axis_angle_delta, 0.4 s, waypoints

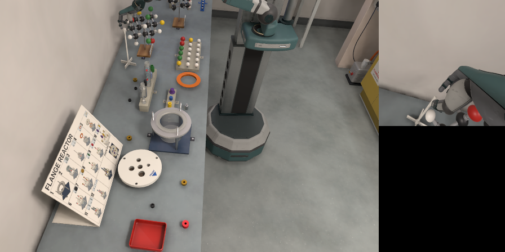R 31 -811 255, 23 -14 -96, -39 -92 4, 13, tips 15 27 124, 15 67 125, 6 44 75. Base. Camera 1614 -550 1173, -66 7 -74, 4 100 5

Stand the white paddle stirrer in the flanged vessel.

position: 0.2 0.0 -2.2; rotation: 0.32 0.00 0.95 0.4; gripper: 1.4; thumb: 0.0 0.0 0.0; index: 0.0 0.1 0.0; middle: 0.0 0.0 -0.1
